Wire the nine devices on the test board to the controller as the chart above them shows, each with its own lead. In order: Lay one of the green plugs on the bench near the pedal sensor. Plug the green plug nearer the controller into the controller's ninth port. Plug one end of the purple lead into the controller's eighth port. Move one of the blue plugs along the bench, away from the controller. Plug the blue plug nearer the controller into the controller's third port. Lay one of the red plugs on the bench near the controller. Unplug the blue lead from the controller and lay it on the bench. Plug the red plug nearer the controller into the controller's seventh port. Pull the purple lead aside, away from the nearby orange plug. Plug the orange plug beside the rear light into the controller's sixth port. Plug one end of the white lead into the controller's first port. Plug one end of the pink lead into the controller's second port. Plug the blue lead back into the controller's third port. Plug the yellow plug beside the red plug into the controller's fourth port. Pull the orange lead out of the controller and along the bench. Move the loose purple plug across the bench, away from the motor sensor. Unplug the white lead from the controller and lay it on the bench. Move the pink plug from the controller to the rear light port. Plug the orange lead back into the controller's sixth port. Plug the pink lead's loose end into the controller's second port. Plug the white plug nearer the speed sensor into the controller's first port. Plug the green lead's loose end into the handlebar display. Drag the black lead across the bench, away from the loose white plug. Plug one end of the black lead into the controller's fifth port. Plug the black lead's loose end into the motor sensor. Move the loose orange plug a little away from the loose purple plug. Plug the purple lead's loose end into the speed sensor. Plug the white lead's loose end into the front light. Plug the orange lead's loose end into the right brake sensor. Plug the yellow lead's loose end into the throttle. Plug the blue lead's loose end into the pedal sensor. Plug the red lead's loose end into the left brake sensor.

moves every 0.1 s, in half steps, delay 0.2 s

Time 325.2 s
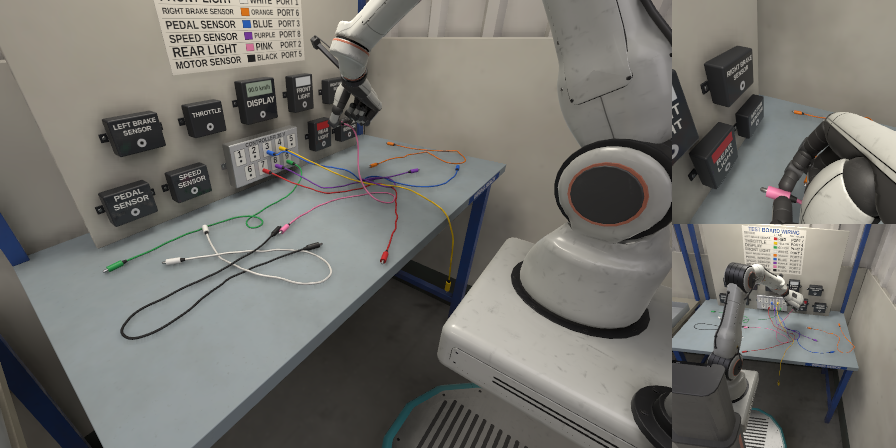C531 R504567504458587525565509576000t524550654i526577656m509564589r485561580l469559573e564467379

R488574570491500508500
R472580554496502505500
R467574541
R470556527
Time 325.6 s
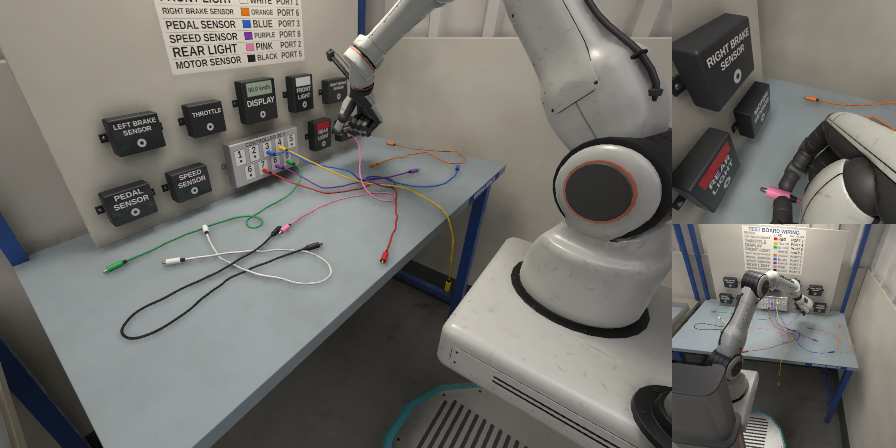C531 R504581521451586516563522575000t524550654i526577656m509564589r485561580l469559573e562478396

R478536516
R486518505
hold
R500498497500500500500
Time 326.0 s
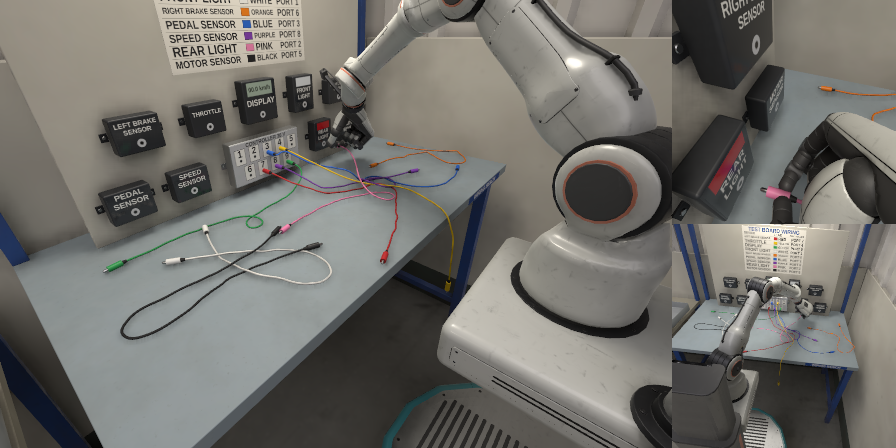C531 R499592526451585516563523574000t524550654i526577656m509564589r485561580l469559573e557489404

hold
hold
hold
hold
R500498497
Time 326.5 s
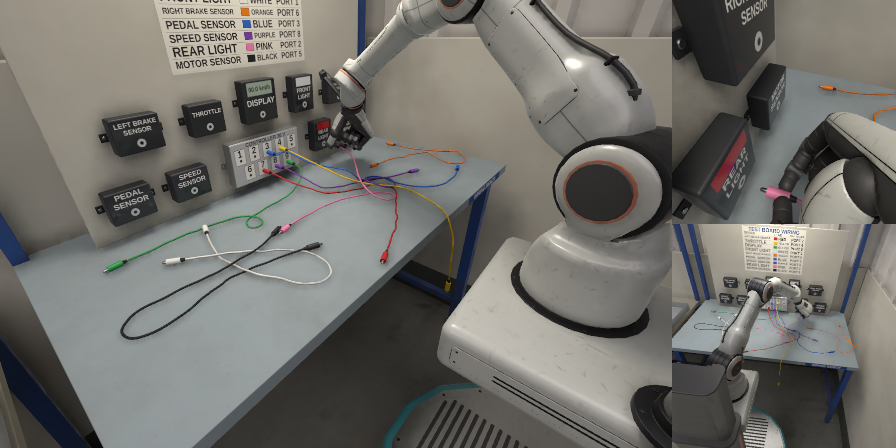C531 R498592526451585516563523574000t524550654i526577656m509564589r485561580l469559573e556489404

R498498496
hold
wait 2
R494496505500502500500
R488496513498504499500
